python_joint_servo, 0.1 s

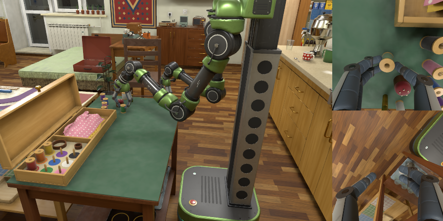R joints 26 -10 125 -14 -77 -159, 399 -406 709, 0 0 -100, -67 74 -1, 50, tips 0 -34 146, 12 32 147, -12 33 147. L joints -26 21 103 -14 -86 -163, 583 9 802, 0 0 -100, 100 -8 0, 23, tips 0 21 145, 12 -20 147, -12 -18 147. Torso joints 458. Base. Camera 172 1264 1371, 12 -90 -42, -99 -14 1
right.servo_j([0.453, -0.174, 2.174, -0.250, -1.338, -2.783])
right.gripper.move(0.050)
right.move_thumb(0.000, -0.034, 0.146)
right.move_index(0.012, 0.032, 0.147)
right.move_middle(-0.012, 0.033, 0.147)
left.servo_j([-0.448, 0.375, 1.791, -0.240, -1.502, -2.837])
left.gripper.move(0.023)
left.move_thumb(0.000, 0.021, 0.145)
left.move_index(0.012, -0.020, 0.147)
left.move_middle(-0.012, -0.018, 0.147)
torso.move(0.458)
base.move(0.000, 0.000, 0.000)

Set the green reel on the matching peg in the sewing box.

right.move_index(0.012, 0.033, 0.147)
left.servo_j([-0.448, 0.383, 1.802, -0.240, -1.520, -2.842])
left.gripper.move(0.009)
left.move_thumb(0.000, 0.015, 0.143)
left.move_index(0.012, -0.013, 0.145)
left.move_middle(-0.012, -0.013, 0.145)
